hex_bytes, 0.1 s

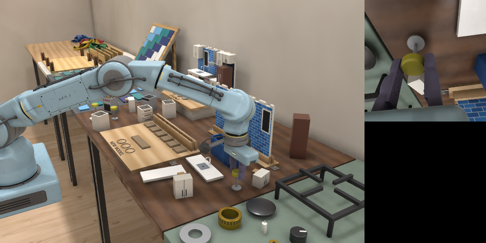R 138 510 867, 0 100 1, -48 -1 88, 29. Base. Camera 568, -1 38 92, 100 2 0

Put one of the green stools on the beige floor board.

83486A7A6800800800AE3800800800
